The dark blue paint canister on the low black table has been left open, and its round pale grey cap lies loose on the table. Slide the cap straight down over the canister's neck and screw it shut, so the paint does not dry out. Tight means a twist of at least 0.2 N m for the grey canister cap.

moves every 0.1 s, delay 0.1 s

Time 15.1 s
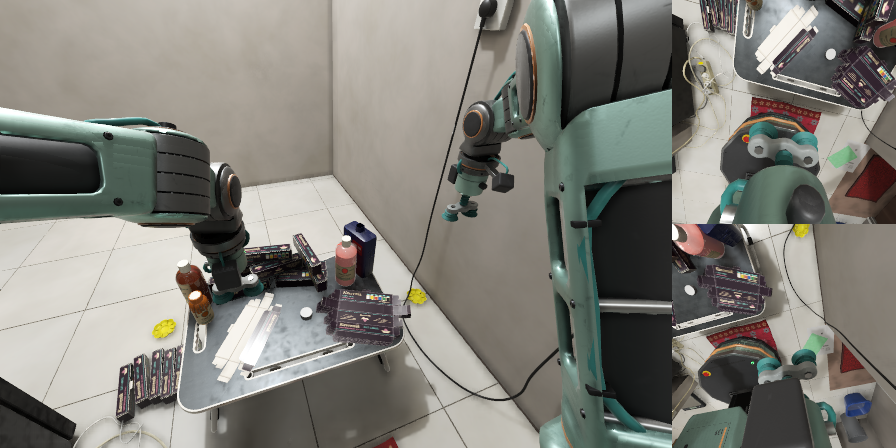C536 R566581365499600500595501530040e543503296 L462589321500600499595501530040e431501257

hold
R497501500500499500500
R492504501500496499500
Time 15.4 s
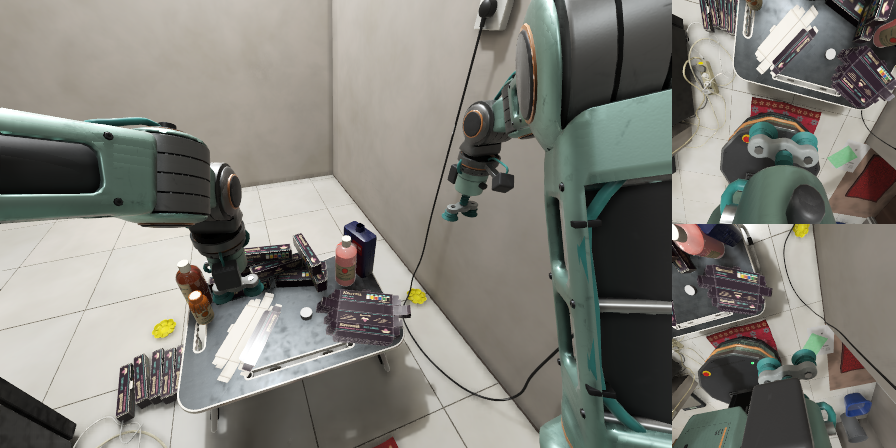C536 R565581365499600500595501530040e542503296 L462589321500600499595501530040e431501257

R483507503500492499500
R473511505500488500500
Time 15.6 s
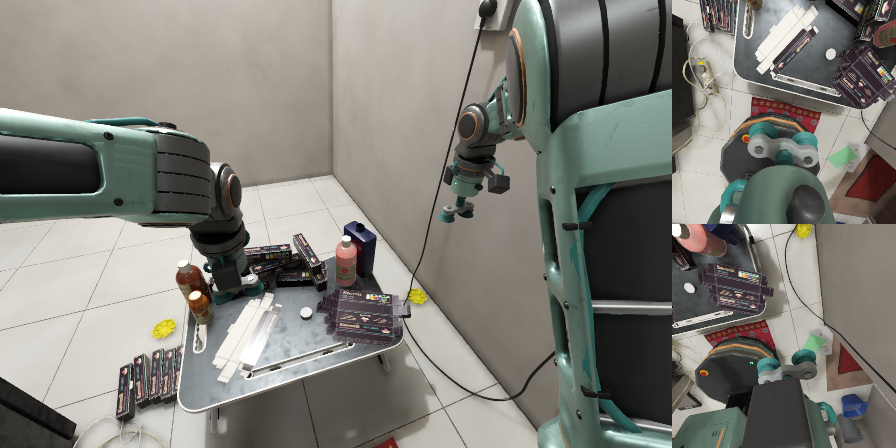C536 R562583366500600500593500536040e540504296 L462589321500600499595501530040e431501257

R463515506500483500500
R454519507500479500500
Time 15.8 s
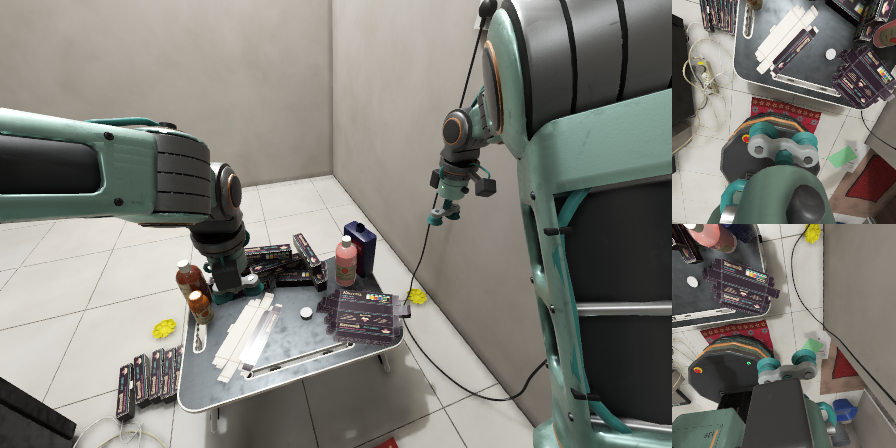C536 R554586367500600500588500547040e536505297 L462589321500600499595501530040e431501257

R449521508500477500500
R447522508501476501500
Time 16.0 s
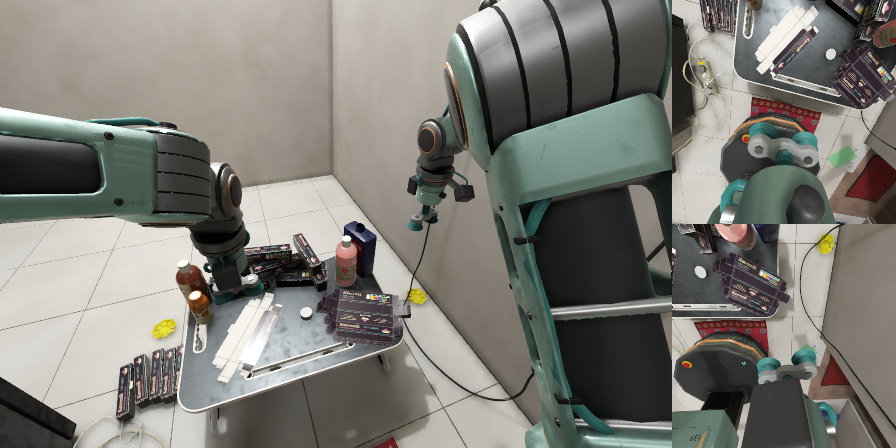C536 R543591369501600500578500562040e530509299 L462589321500600499595501530040e432501257

R448522507500476501500
R448522507500477500500
